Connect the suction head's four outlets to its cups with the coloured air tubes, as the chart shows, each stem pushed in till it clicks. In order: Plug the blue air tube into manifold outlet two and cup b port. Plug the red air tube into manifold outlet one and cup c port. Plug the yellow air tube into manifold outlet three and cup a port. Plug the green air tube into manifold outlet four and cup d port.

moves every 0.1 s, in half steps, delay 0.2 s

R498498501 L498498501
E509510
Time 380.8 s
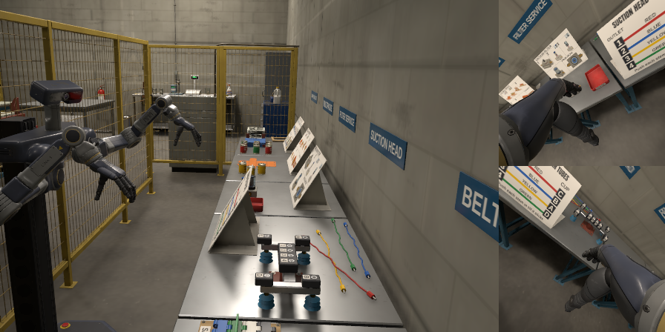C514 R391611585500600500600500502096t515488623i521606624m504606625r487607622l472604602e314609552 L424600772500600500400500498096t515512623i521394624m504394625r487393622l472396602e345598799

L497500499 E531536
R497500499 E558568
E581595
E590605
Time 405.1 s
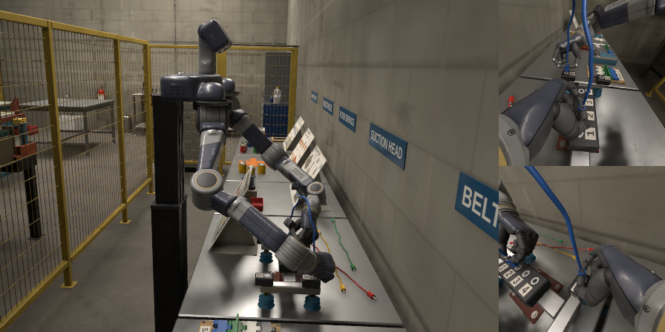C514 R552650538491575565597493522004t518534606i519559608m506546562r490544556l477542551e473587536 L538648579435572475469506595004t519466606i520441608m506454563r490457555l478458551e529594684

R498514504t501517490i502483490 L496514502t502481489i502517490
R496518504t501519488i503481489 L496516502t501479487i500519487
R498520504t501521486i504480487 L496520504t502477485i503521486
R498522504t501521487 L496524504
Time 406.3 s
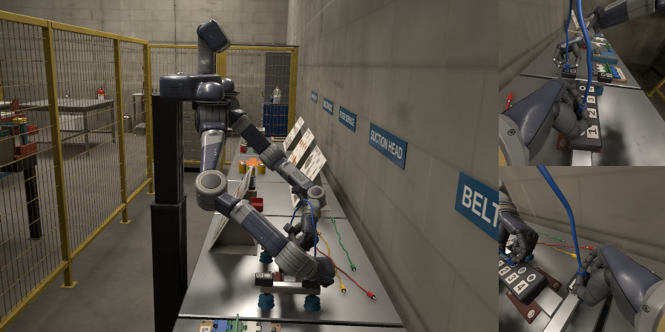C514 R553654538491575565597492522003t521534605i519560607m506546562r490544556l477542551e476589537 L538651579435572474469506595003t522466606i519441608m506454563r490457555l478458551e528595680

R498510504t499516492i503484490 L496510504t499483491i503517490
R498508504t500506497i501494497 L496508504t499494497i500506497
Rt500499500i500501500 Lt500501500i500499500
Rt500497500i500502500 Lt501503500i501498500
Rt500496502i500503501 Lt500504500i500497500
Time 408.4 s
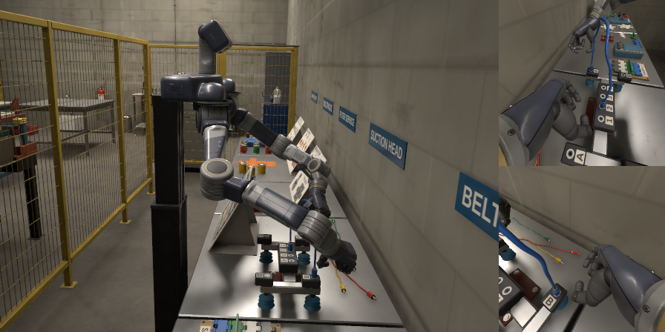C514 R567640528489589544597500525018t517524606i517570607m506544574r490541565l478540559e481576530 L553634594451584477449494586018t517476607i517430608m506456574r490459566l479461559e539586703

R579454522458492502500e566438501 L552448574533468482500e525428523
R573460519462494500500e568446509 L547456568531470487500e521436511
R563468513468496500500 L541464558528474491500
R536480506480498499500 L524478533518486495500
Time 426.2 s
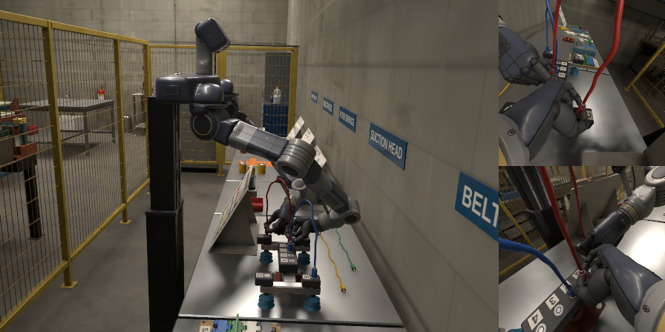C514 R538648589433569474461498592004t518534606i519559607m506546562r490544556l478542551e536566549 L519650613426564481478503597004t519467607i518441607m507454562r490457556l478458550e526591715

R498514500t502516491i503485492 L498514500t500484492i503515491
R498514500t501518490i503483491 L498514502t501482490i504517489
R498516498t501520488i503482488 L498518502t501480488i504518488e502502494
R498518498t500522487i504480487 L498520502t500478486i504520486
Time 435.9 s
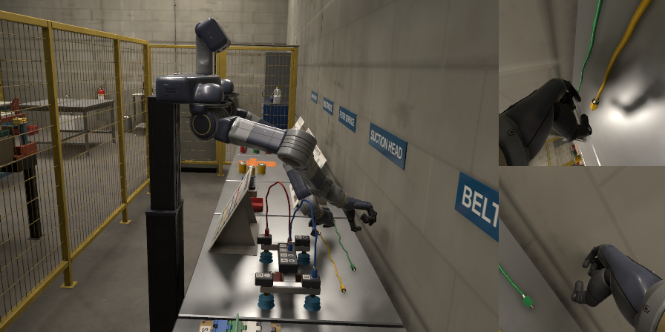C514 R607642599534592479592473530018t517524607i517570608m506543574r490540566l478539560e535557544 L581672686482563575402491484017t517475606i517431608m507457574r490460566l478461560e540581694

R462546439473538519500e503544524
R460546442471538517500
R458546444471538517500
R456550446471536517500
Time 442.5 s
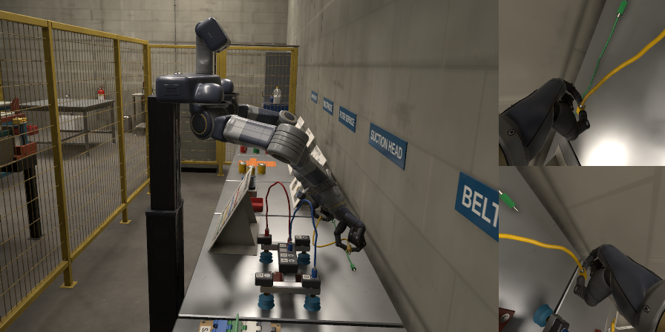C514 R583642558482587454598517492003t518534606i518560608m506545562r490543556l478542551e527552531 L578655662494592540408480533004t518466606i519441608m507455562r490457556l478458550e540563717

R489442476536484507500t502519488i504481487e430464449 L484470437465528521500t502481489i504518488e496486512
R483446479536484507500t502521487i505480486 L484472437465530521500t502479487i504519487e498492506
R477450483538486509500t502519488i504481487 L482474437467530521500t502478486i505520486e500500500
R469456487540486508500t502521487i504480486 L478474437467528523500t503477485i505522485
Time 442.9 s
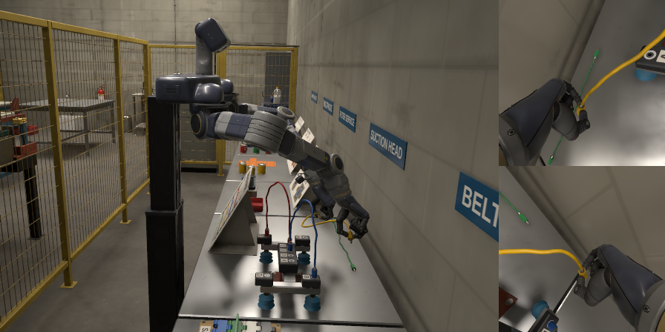C514 R581629553482596476597521511003t518534606i518560608m506545562r490543556l478542551e511542517 L575649647486598516421479558004t518466606i518441608m507455562r490456555l478458550e538559722

R462464493540484508500 L476478439469530525500
R450474502540484508500 L472480439471532525500
R438486510542484510500i504479485 L468482439471532525500t501478486i504520486
R427500521544482510500 L466486441471532525500t500482489i504516489m500500499
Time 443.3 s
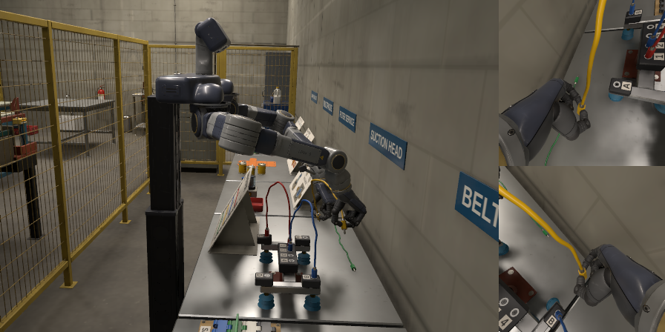C514 R574620552478597503594521528003t518534606i519560608m506545562r490543556l478542551e495543509 L570643632470595498440483578003t519467607i518442608m507455562r490456555l478458550e538563721

R417514531544482510500e436572496 L464492447473532525500t499486492i502512492m500499499r499500499l500499499
R414530541542482508500e442570504 L462498453477532523500t499488494i502511494l500499500
R414544547540482508500 L466502461481528521500
R420556547534484509500i504479487 L471508471483524517500t500487493i502512493m500501501r500500501l501501501
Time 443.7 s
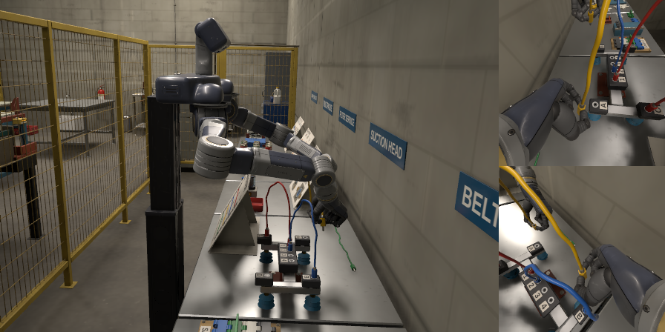C514 R557621558469590531588514546003t518534606i519560608m506545562r490543556l478542551e479557506 L562641619450586489464491593004t518467607i518441608m507454561r490456555l478458550e537576713

R432566543528486507500t502522486i504479486 L473514479487520515500t501488494i502511493
R447568536520488505500t502518489i504482489r500501499l500500499e481558525 L479516487490516512500
R465560525514492503500t501514492i502486492m500501499e495542520 L488516492494510506500
R480548513508496502500t500511494i502489494e503530514 L492514498498506504500
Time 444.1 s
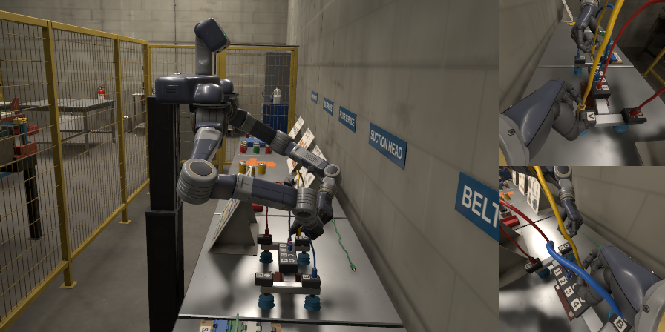C514 R541634568460578548581505558003t518534606i519559608m506545562r490543556l478542551e468574510 L555643612438577489482499598004t517467607i518441608m507455562r490457556l478458551e537583702

R490536506 L496510502
R494522504500498502500t501511494 L498504502
L498502502500500500500
R498500502
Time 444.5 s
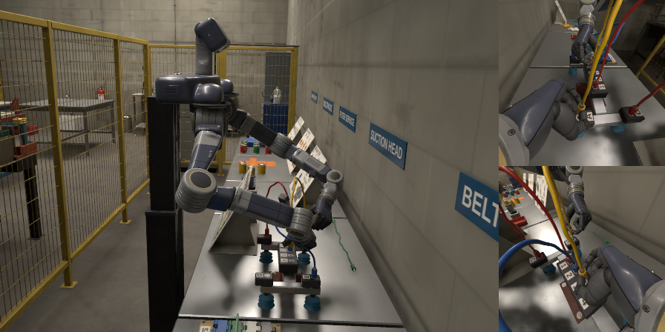C514 R537644571458575551579503561004t518534606i518560608m506546562r490543555l478542550e467581514 L554645611435575490486501599004t518467607i518441608m507455562r490457556l478458551e537585697

hold
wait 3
R500498504
hold
L498498504
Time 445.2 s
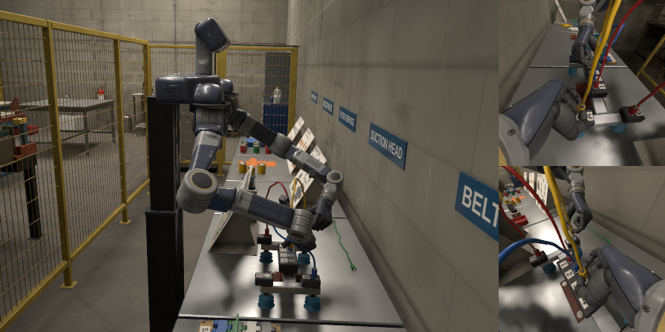C514 R537644571457574551579504561004t518534606i518560608m506546562r490543555l478542550e468582514 L554646611435575490486501599004t518467607i518441608m507455562r490457556l478458551e537585697

hold
hold
R498504502504500496500 L496502502498500502500
R498508504508500496500 L496506502496500504500
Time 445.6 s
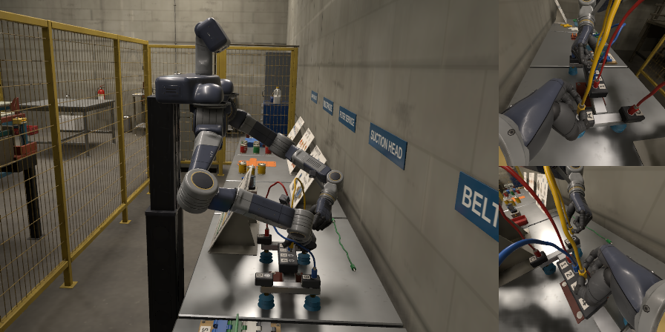C514 R537644571457575551579504561004t518534606i518560608m506546562r490543555l478542550e468582514 L554646612435575490486501599004t518467607i518441608m507455562r490457556l478458551e537585697

R498510504510500496500 L498506502496502506500
R498510504508500496500 L498506504496502506500
R498510504 L498508502
R498510502 L498510502
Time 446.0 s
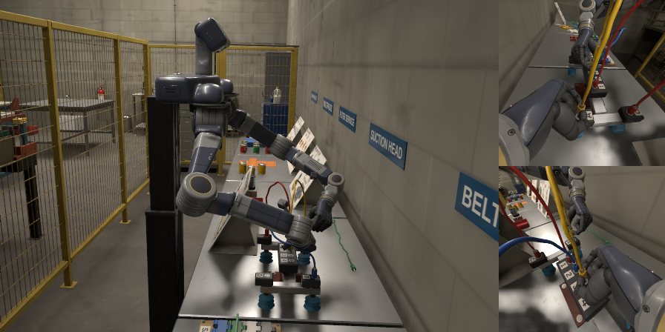C514 R537646571459573555579498561004t518534606i518560608m506546562r490543555l478542550e467585516 L554647612432573489487502599004t518467607i518441608m507455562r490457556l478458551e537586695

R498510502 L498510502
R498510504 L498510502
R498510504 L498508502
R498512502t501512494i503488493m500499501r500500501l501500501 L498510504
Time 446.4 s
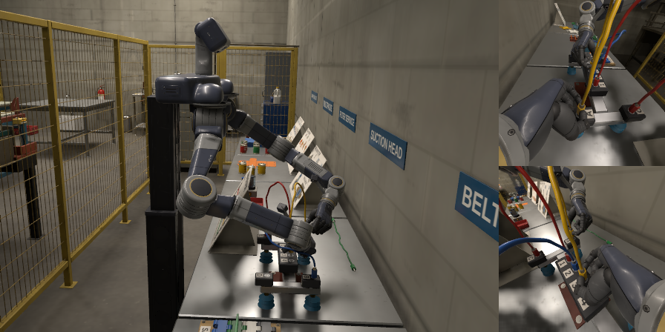C514 R538649571460573556579497561004t518534606i518559608m506546562r490543555l478542550e467587517 L554649612432572489487503599004t518467607i518441608m507455562r490457556l478458551e536587693

R498514500t501514492i503486491 L498514504t501486493i503513492e502498492
R498514502t501517491i503484490 L498516502t501484491i503515490
R498514504t501519489i502482488 L498516502t502481490i504517489
R498516502t501521488i503480487 L496518504t502479488i504519488
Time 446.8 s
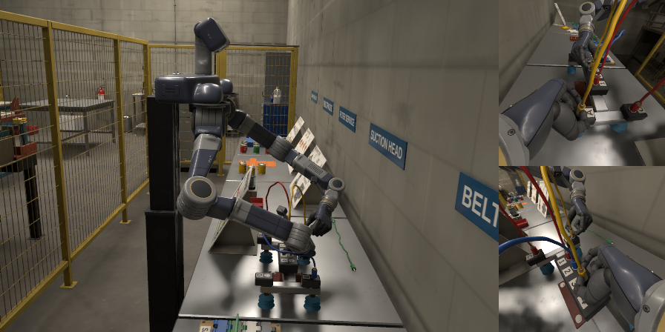C514 R537650571460573556579497561003t519534606i520559608m506545562r490543556l478542551e468588518 L554651611432572489487503599004t518467607i518441608m507455562r490457556l478458551e536588692

R498520500t501523486i505479486 L496520504502500500500t501477486i504520486
R496522500 L496522504t501476485i505521485
R496522500 L496524504
R496522500 L496522506i505521486
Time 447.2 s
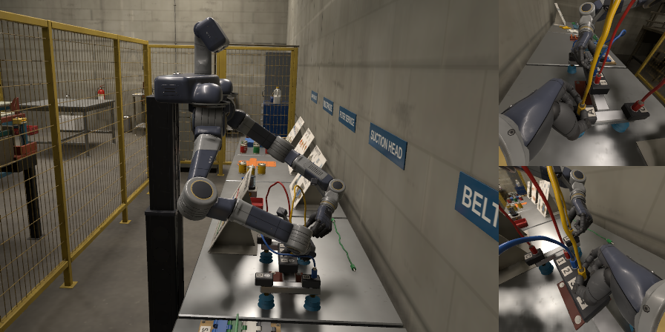C514 R538652572460573556579496561003t521534606i518559607m506545562r490543556l478542551e468589519 L554653611432572488487503599003t520467606i518441607m507455562r490457556l478458551e536588690

L496522506
hold
R496516500e504500500 L496518504
R496512500e502498498 L496514506
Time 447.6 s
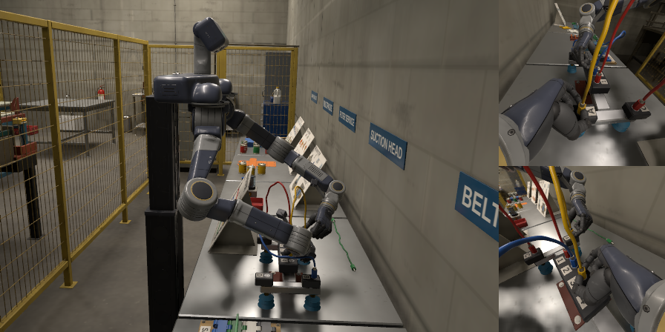C514 R538653572461573556579496561003t522534606i518559607m506545562r490543556l478542551e469589519 L554653611432572488487504599003t521467606i518441607m507455562r490457556l478458551e536588689

Re502502500 L496512506
hold
hold
R496510500t499518490i504483491 L496510504t500481489i504517490
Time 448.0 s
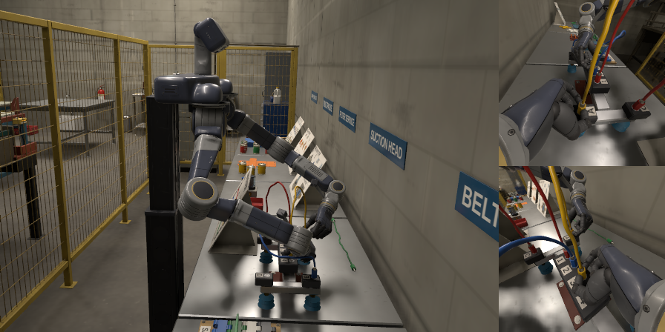C514 R538653572460573556579496561003t522534606i518559607m506545562r490543556l478542551e469589519 L554653611432572488487503599003t521467606i518441607m507455562r490457556l478458551e536588690

R496508500t499506497i501494497 L496508504t500493497i501506497
Rt500499500i500501500 Lt500501500i500499500
Rt500498500i500502500 Lt500502500i500498500
Rt500496501i500503500 L496506504t500504502i500497500
R496500502t500495500i500504500 Lt500505501i500496500
Rt497492501i498510501m500499505r500498503l501498502 Lt498507500i499490500m500501505r500502503l500501504
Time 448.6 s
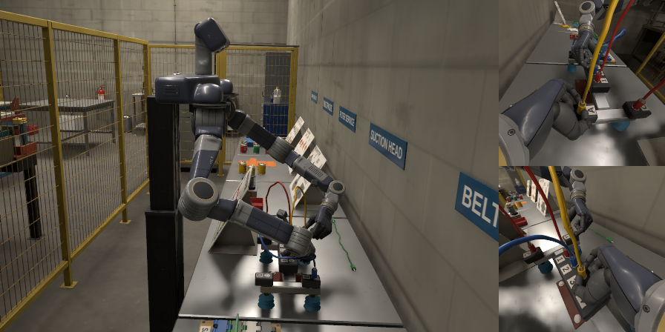C514 R538654571460573555579497561005t522533606i518560607m506545562r490543556l478542551e469589519 L554654611432572489487503599005t521468606i518440607m507455562r490457556l478458551e536589690

Rt496494501i498511501m500499506r500499503l500499502 Lt497506500i499492501m500502507r500501503l500501503
R498498500t496497500m500500507r500498506l500498505 L500498502t497503499m500502508r500502506l501502505
R502496498m500500506r500499504l500500504 L504494504t497501499m500500506r500501503l500500503
R506484492t498499499i500501500m500500505l500500502 L510480504m499499504r500500502l500500503
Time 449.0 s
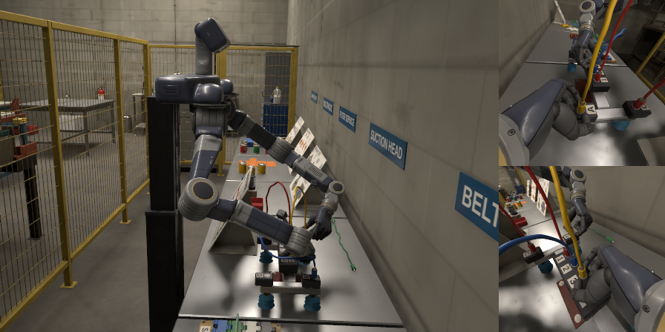C514 R537653571460573556579497561017t520525607i517569607m506544567r490542558l478541553e468589519 L554654612432572489487502599016t520475607i518431607m507456567r490458558l478459553e536589690

R510470488i500498500r500500502l500500502 L516468505t499500500m499499503r500500502l500500502
R511460486t499500500i500497500m500500502r500500502 L518462505m500500502
R515460483500500498500r500500502 L522462509500498498500r500500502l501500501
R531474483492500494500r500500502l501500501e528478487 L527464519506492492500r500500502l501500501e511474528
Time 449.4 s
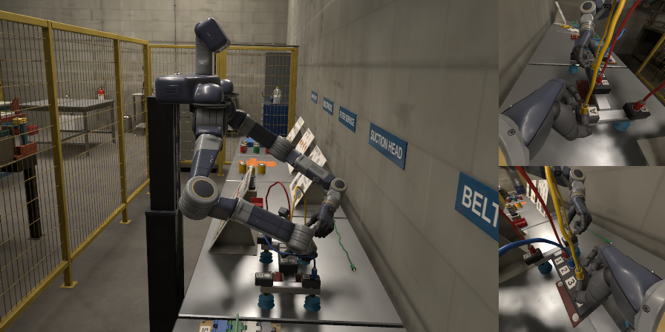C514 R539650569460573556579497561019t517524606i517572608m506544573r490541563l478540557e469587517 L557650612432572489487502599018t517476606i517430608m506456573r490459562l478460557e537587691

R553486486482500491500l501500501e545474486 L531466531511486486500e510470552
R574490497473502487500e558474488 L540472546515480479500l500501501e505468568
R586488511467504483500l500499501e568468491 L546476560519476475500r500501501e501464574
R591480524463506483500 L549474566523474473500
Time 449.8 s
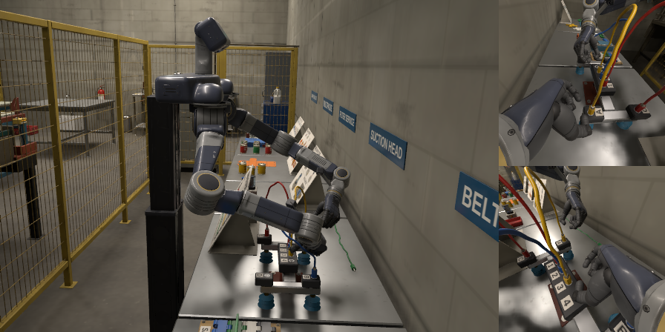C514 R547644565463578550579498561018t517524606i517570608m506544574r490541565l479540558e474582515 L563643616437577489481499598018t517476606i517430608m506457574r490459565l479460559e539581697

R587472533463508485500 L549474566523476473500
R580462541465508485500 L549472566525476473500
R576456543465510487500e592420506 L549470566525476473500e502436544
R572452541465510487500 L549470566525476473500
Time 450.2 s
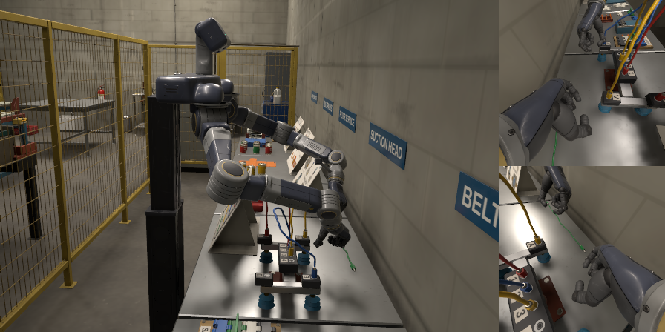C514 R567641568474592529581505558017t516524606i517570608m506544574r490541566l478539559e490573513 L575638629455589492462489592018t517476606i517430608m506457574r490460566l478461559e539572713

R568452539465510487500 L547470564527476475500
R559460532470510489500 L542474558525478479500
R549470518476508491500 L536480549523482481500
R528484507486506495500e533472523 L519488527514490489500
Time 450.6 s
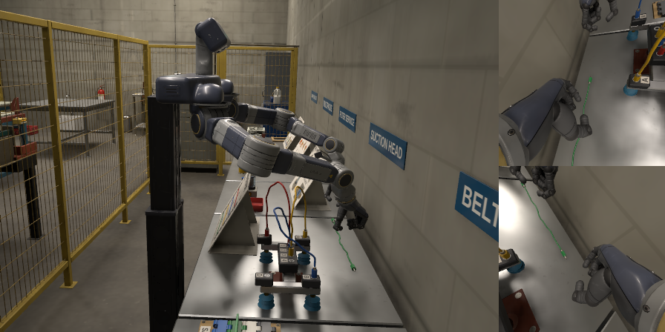C514 R585631576483598505586512550017t516524606i517570608m506544574r490541566l478539559e510555517 L587632644474597504442481579018t517476606i517430608m506457574r490460566l478461559e539558722

Re512488510
hold
hold
L498500500
